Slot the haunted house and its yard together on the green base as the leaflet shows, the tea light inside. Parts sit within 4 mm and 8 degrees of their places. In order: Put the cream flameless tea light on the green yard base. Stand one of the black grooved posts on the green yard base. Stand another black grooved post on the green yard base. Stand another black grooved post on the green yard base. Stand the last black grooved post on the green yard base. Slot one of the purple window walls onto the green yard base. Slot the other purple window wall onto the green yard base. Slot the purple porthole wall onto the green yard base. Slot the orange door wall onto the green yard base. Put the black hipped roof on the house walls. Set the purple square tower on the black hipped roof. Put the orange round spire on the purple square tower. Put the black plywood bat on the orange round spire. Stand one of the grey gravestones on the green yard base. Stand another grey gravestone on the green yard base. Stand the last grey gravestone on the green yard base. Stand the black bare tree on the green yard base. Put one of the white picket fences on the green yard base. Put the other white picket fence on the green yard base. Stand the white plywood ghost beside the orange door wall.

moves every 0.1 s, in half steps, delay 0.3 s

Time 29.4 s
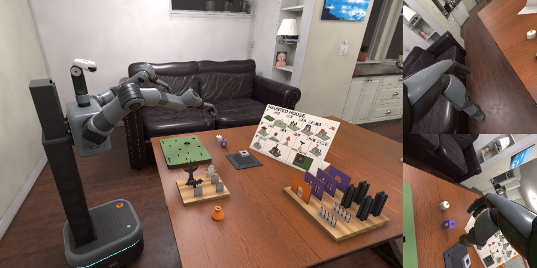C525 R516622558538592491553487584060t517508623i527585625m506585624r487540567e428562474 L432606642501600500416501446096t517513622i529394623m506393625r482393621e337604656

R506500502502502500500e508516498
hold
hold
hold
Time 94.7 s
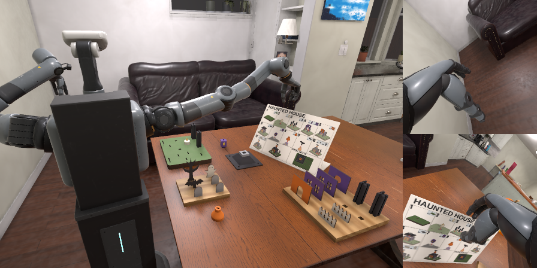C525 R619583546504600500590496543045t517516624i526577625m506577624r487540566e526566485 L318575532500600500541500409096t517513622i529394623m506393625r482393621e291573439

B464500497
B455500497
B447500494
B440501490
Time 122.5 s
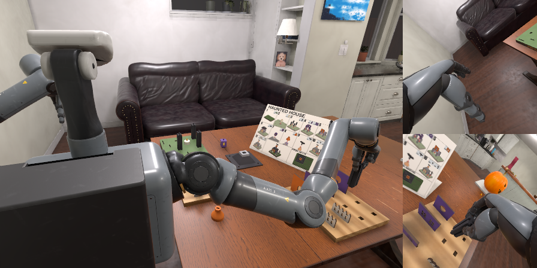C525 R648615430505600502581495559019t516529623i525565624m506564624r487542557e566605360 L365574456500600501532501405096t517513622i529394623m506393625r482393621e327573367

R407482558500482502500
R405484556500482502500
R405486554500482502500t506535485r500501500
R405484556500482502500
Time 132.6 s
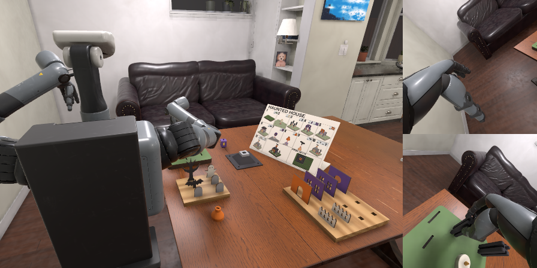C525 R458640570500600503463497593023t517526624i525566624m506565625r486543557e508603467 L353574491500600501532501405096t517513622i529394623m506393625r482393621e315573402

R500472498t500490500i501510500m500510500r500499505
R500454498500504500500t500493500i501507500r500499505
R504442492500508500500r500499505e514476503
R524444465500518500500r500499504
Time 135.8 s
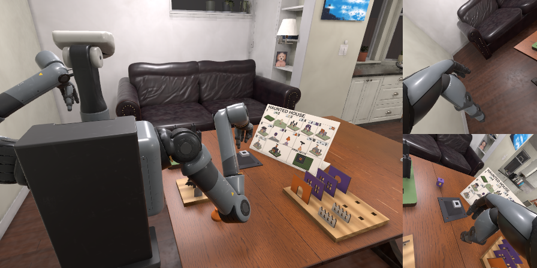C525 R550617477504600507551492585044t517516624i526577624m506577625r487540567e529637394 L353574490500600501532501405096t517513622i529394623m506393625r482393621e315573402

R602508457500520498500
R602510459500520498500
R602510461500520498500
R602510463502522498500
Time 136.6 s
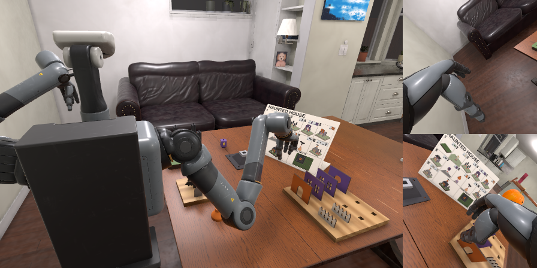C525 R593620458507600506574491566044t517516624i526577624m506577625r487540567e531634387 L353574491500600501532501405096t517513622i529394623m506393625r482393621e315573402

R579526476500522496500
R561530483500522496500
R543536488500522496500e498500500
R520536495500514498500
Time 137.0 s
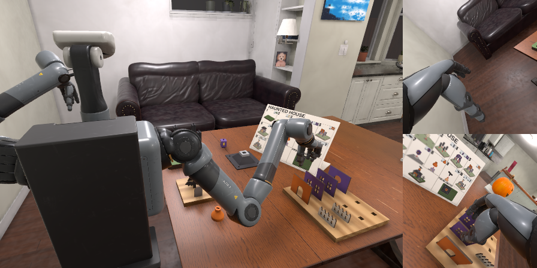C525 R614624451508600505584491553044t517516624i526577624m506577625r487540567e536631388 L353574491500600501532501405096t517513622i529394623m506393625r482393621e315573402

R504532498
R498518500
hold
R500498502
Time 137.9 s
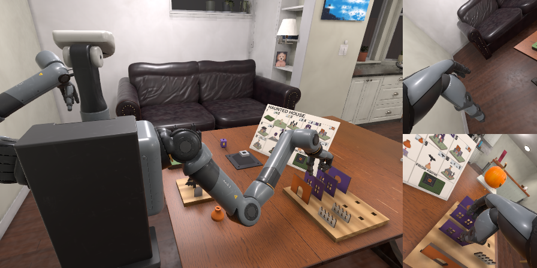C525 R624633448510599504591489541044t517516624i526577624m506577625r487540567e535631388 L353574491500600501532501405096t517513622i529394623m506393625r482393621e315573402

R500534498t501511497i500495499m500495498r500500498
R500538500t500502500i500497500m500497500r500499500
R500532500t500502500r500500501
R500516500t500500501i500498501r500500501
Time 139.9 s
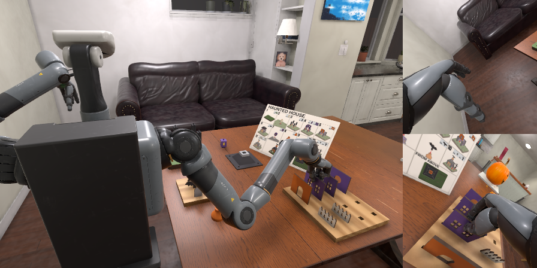C525 R624643446509599504591490540002t517536624i524556625m506554625r487540567e531634387 L353574491500600501532501405096t517513622i529394623m506393625r482393621e315573402

Ri498481491r500500497
Rm500484491r500500497
Rr500500497
R500496500
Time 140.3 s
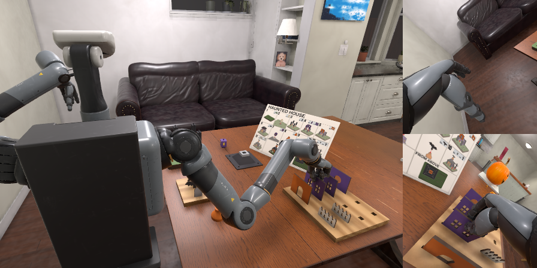C525 R624643446509599504591490540000t517540623i524555624m506554624r487541564e531634387 L353574491500600501532501405096t517513622i529394623m506393625r482393621e315573402

R500484500r500501497
R500466500
R498448500
R496434502500496500500r500501498
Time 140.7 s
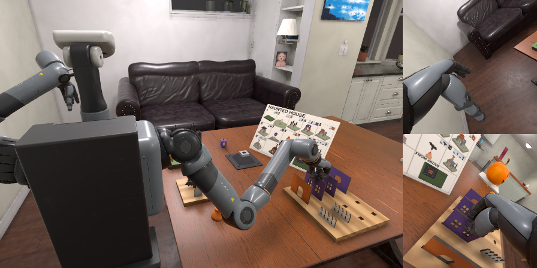C525 R624643446509600504591490540000t517540623i524555624m506554624r487541560e531634387 L353574491500600501532501405096t517513622i529394623m506393625r482393621e315573402

R490426506500488500500
R477426515500482500500
R452438534500474500500
R430450549500470500500
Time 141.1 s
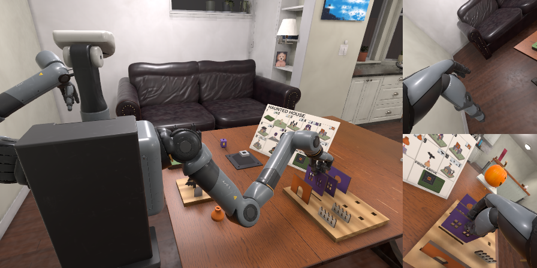C525 R624633446509599504591490541000t517540623i524555624m506554624r487542557e535631388 L353574491500600501532501405096t517513622i529394623m506393625r482393621e315573402

R419462558500470500500
R415470562500472502500
R413476564500474502500
R413478566500474500500e503500518
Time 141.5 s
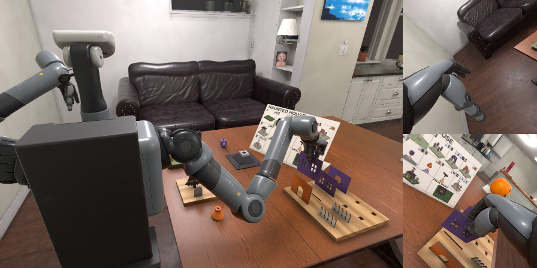C525 R614620453509599505582489556000t517540623i524555624m506554624r486542556e538628389 L353574491500600501532501405096t517513622i529394623m506393625r482393621e315573402

R413480566502474500500
R411480566502474502500
R411482564500476502500
R413486560500478502500
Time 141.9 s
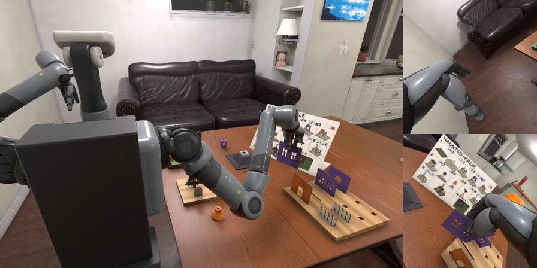C525 R596614467508599507569490571000t517540623i524555624m506554624r486542556e538629393 L353574491500600501532501405096t517513622i529394623m506393625r482393621e315573402

R413486560502478502500
R413486560502476500500
R411486560500476500500
R413488560500478500500
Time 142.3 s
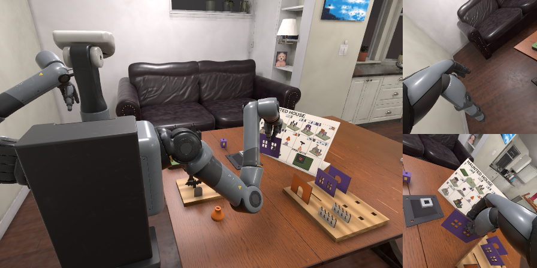C525 R577610481506599508556490583000t517540623i524555624m506554624r486542556e539629399 L353574491500600501532501405096t517513622i529394623m506393625r482393621e315573402

R413490560500478500500
R413490558500478502500
R411490560502476502500
R411490560502476500500e502482544
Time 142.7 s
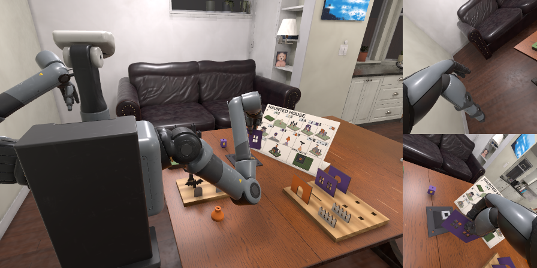C525 R558608494505599509541490591000t517540623i524555624m506554624r486542556e539627407 L353574491500600501532501405096t517513622i529394623m506393625r482393621e315573402

R413492560502478500500
R413492560502478502500
R411494560500476502500
R411494562500476500500
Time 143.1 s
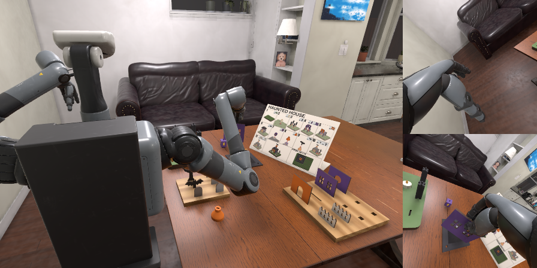C525 R539606507503599510524490596000t517540623i524555624m506554624r486542556e540624417 L353574491500600501532501405096t517513622i529394623m506393625r482393621e315573402

R411494562502476500500
R413496560502476502500
R413496560502474502500t507533482r500501500
R413498560502474500500
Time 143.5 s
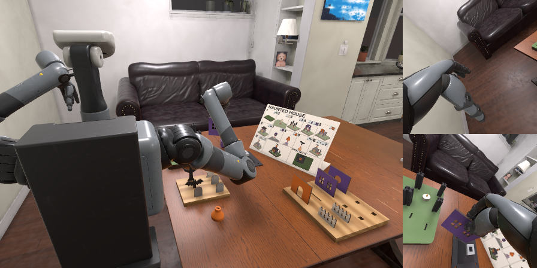C525 R520605521501600510508490599000t517540623i524555624m506554624r486542556e539619429 L353574491500600501532501405096t517513622i529394623m506393625r482393621e315573402

R415500558502474500500
R417500556502474502500
R426502551502474502500
R440506543502476502500
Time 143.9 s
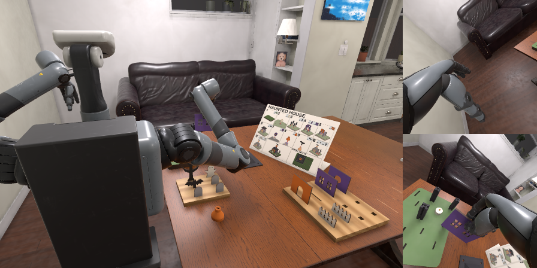C525 R501604534499600510489490599000t517540623i524555624m506554624r486543556e534614441 L353574491500600501532501405096t517513622i529394623m506393625r482393621e315573402

R457514530502476502500
R473522519502480502500
R488526509
R498522502
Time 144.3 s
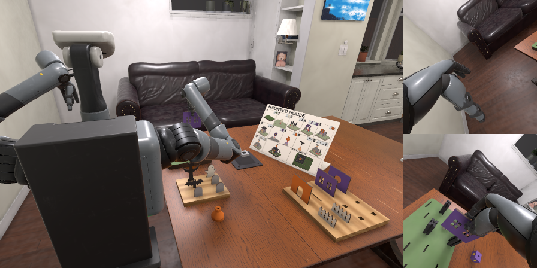C525 R485605545497599510471490595000t517540623i524555624m506554624r486543556e527610452 L353574491500600501532501405096t517513622i529394623m506393625r482393621e315573402

hold
hold
hold
hold
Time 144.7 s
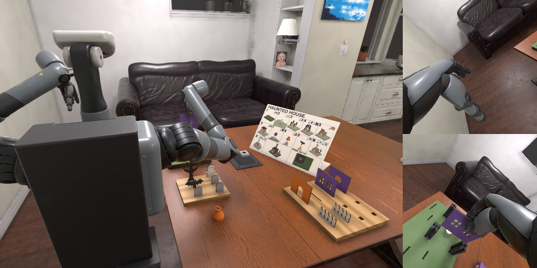C525 R482610547495599510463489592000t517540623i524555624m506554624r486543556e525612452 L353574491500600501532501405096t517513622i529394623m506393625r482393621e315573402

R500504498500498500500
R500508498
R500508498
R500508496
R500508496500498500500
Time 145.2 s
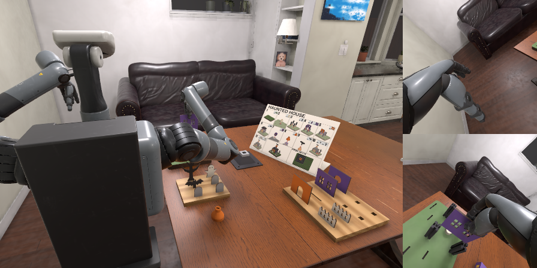C525 R482610547495599510462489592000t517540623i524555624m506554624r486543556e525612452 L353574491500600501532501405096t517513622i529394623m506393625r482393621e315573402

R500508498
R500508498
R500508500
R500508500
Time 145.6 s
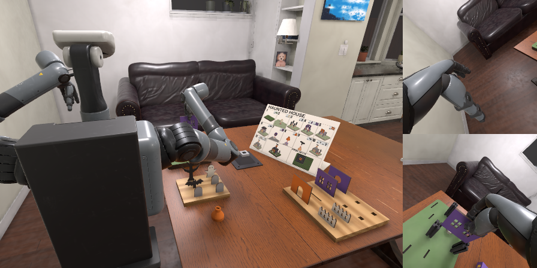C525 R482612547495599510462489592000t517540623i524555624m506554624r486543556e526613451 L353574491500600501532501405096t517513622i529394623m506393625r482393621e315573402

R500510500
R500508498
R500508500
hold
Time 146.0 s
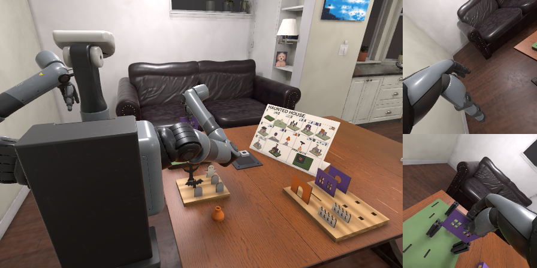C525 R482614547495599510461489592000t517540623i524555624m506554624r486543556e526614450 L353574491500600501532501405096t517513622i529394623m506393625r482393621e315573402

R500502500
hold
hold
R500508498
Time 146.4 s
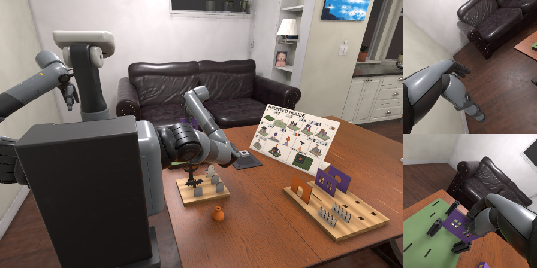C525 R482616547495599510461489592000t517540623i524555624m506554624r486543556e526615449 L353574491500600501532501405096t517513622i529394623m506393625r482393621e315573402

R500518500
R500530500
R500536500
R500544500t505533483i498480491
R500546500
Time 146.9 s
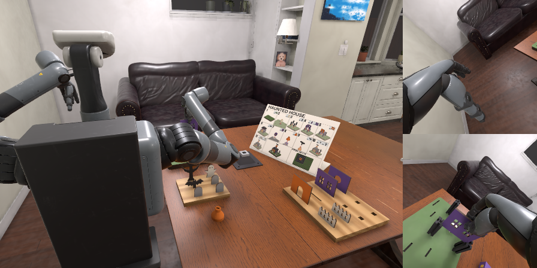C525 R482618546495599510461489592000t517540623i524555624m506554624r486543556e526616449 L353574491500600501532501405096t517513622i529394623m506393625r482393621e315573402

R500548500
R500548500
R500542500
R500536500
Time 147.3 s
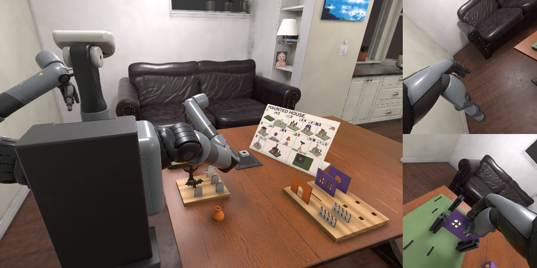C525 R482626547495599510461489592000t517540623i524555625m506554624r486543556e526619446 L353574491500600501532501405096t517513622i529394623m506393625r482393621e315573402

R500528500
R500520500
R500514500
R500508500
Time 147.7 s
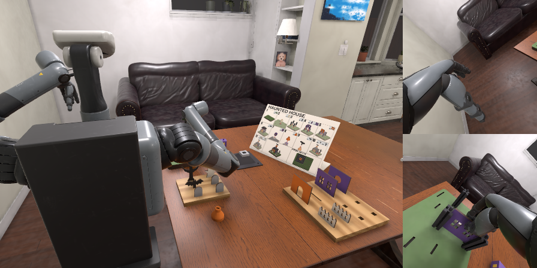C525 R482636547495599510461489592000t517540623i524555625m506554624r486543556e525622443 L353574491500600501532501405096t517513622i529394623m506393625r482393621e315573402

R500504500
hold
hold
Rt503518493i499489496m500492496
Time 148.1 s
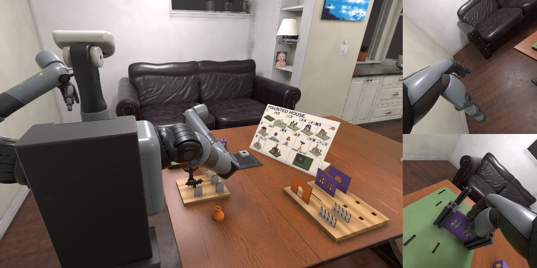C525 R482639547495599510461489592000t517540623i524555625m506554624r486543556e525623442 L353574491500600501532501405096t517513622i529394623m506393625r482393621e315573402

R500500500t501500500i500499500m500499500
Rt500499500i500501500m500501500
R500500500t500499500i500502500m500502500
Rt500499499i500502499m500502499
R500496500t500498500i500503500m500503500
R500488500t500492500i501508500m500508500r500498504
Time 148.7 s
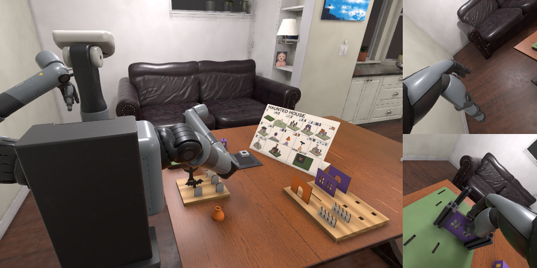C525 R482639547495599510461489592003t517537624i524556625m506555624r486543556e525623442 L353574491500600501532501405096t517513622i529394623m506393625r482393621e315573402

R500474500t500489500i501510500m500511501r500497506
R502460498500502498500r500497507
R508452494500508500500r500499506
R533462479500518500500t500499500r500500504
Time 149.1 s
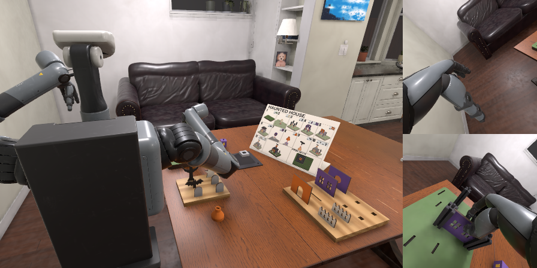C525 R482637547495599510461489592013t517532623i525562625m506561624r487542558e525623442 L353574491500600501532501405096t517513622i529394623m506393625r482393621e315573402

R560476463500528500500
R580486452500530500500r500500501
R589490446500528500500r500500501
R591494446500526500500
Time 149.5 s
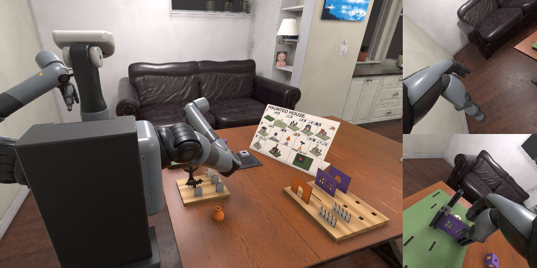C525 R487629544496599510470489595026t517526623i525568625m506568625r487540565e527621442 L353574491500600501532501405096t517513622i529394623m506393625r482393621e315573402

R590496448500526500500
R592496450500524500500
R592496450500524500500
R592496448498524500500
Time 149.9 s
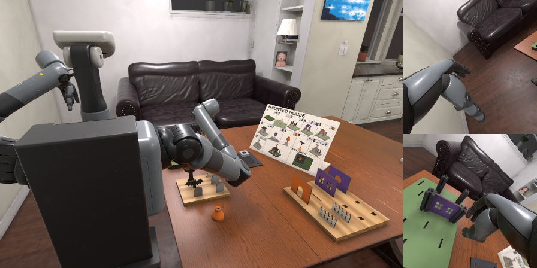C525 R505627533498599512491488599026t517526623i525568625m506568625r487540566e534624430 L353574491500600501532501405096t517513622i529394623m506393625r482393621e315573402

R592496448498522498500
R590498448500522498500
R590498448500522500500
R591498446500522500500
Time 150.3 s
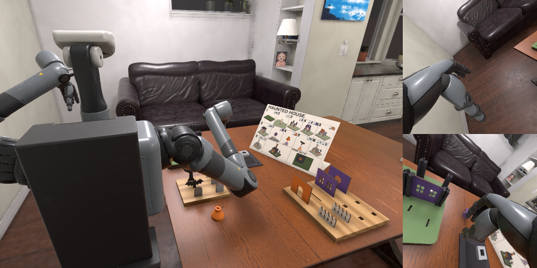C525 R525626521500599512509488599026t517526623i525568625m506568625r487540567e539625417 L353574491500600501532501405096t517513622i529394623m506393625r482393621e315573402

R591500446498522498500
R591502446498522498500
R591500446500522500500
R591500446500522500500
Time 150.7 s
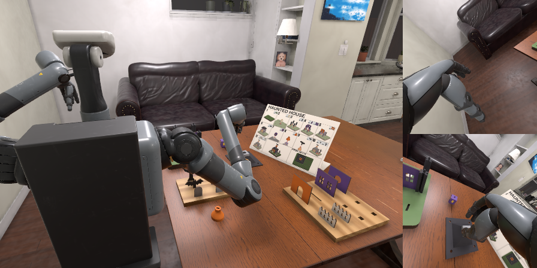C525 R545625510502599513524487596026t517526623i525568625m506568625r487540567e540627405 L353574491500600501532501405096t517513622i529394623m506393625r482393621e315573402

R591500446500520498500
R593502446498522498500
R591502446498522500500
R588502448500522500500
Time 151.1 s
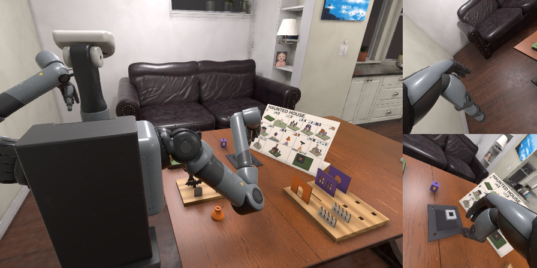C525 R564625498505599512539487591026t517526623i525568625m506568625r487540567e539628396 L353574491500600501532501405096t517513622i529394623m506393625r482393621e315573402

R591502446500522498500
R591500446500522498500
R593502446500522498500
R591504446500522500500
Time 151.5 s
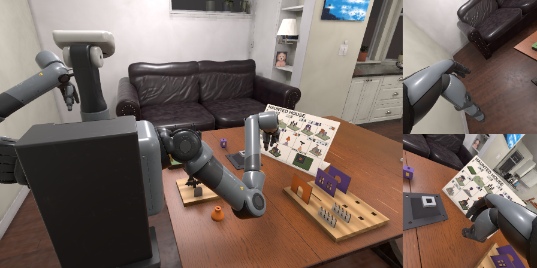C525 R584626486507599511553487584026t517526623i525568625m506568625r487540567e539628391 L353574491500600501532501405096t517513622i529394623m506393625r482393621e315573402

R591502446500524500500e513486487
R588502448500524498500
R588504448500524498500
R588506448500524498500
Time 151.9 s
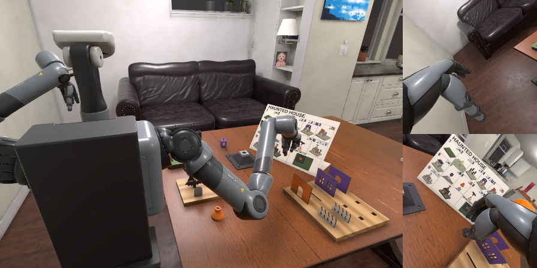C525 R604626474508599510566487574026t517526623i525568625m506568625r487540567e540626388 L353574491500600501532501405096t517513622i529394623m506393625r482393621e315573402

R586506450500524498500
R580508452500526498500
R572508457500526498500
R560512465498526498500
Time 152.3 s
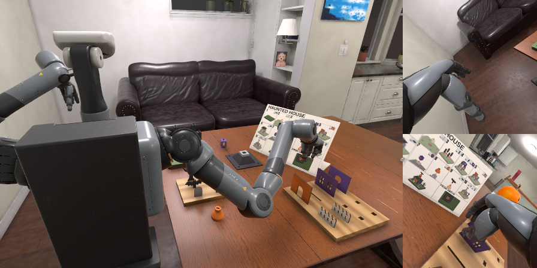C525 R623627463510599508578487561026t517526623i525568625m506568625r487540567e543623387 L353574491500600501532501405096t517513622i529394623m506393625r482393621e315573403

R545516476498524498500
R525524487500516498500
R508528496
R500518500
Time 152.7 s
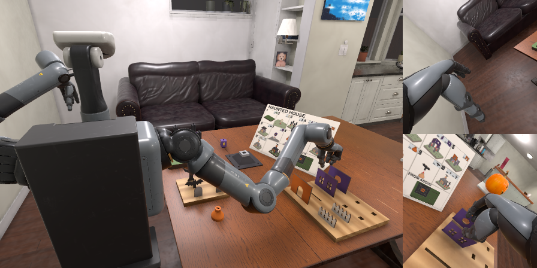C525 R637629454512599505588487545026t517526623i525568625m506568625r487540567e546620388 L353574491500600501532501405096t517513622i529394623m506393625r482393621e315573403

R498506500500502500500
hold
hold
R500508496498500504500t500502500i500497500m500497500
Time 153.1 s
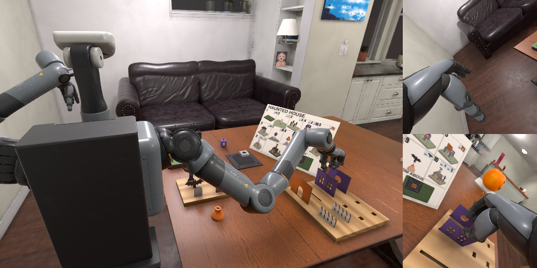C525 R640634453513599505590486540026t517526623i525568625m506568625r487540567e545621389 L353574491500600501532501405096t517513622i529394623m506393625r482393621e315573403

R502516490496500508500t500504500i500495500m500496500
R502526492t500503500i500499500m500498500
R500532496t501514496i500494498m500493497r500500498
R500538500500500502500t500499500i500499500m500499500r500500501
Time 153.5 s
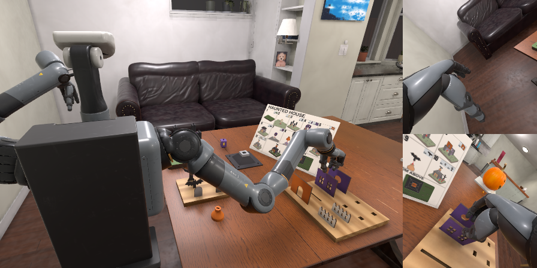C525 R639635452511599504591488540023t517527623i525567625m506566625r487540567e545621390 L353574491500600501532501405096t517513622i529394623m506393625r482393621e315573403

R500534500t500507498i500495499m500495498r500500499
R500520500t499495502i500501501m500502501r500500501
Rt500503500i500499500m500498500r500500499
Rt500496502i500502501m500503502r500500501
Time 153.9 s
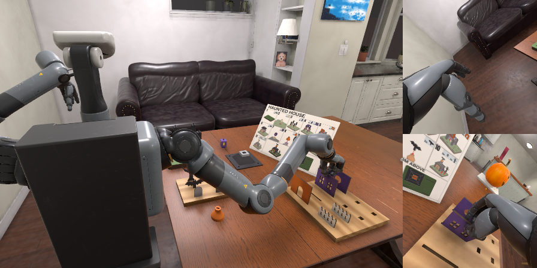C525 R640642452509600503591491540012t517533622i525563624m506562624r487540566e544622390 L353574491500600501532501405096t517513622i529394623m506393625r482393621e315573403

Rt500497501m500502501
Rt500500501i500498500m500498500
Rt500505500i500495500m500495500
Rm500495500
Rt500505500i500495500m500495500
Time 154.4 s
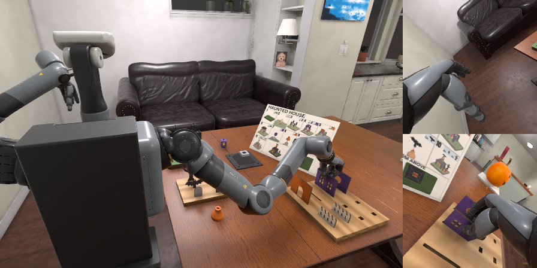C525 R640643452509600503591491540015t517532623i525563625m506563625r487540567e544623390 L353574491500600501532501405096t517513622i529394623m506393625r482393621e315573403

Rt500504500i499495500m500495500
Rt500504500i499494500m500495500
Rt500506498i500496499m500497499
R500502500t502520492i499491496m500492495r500500498
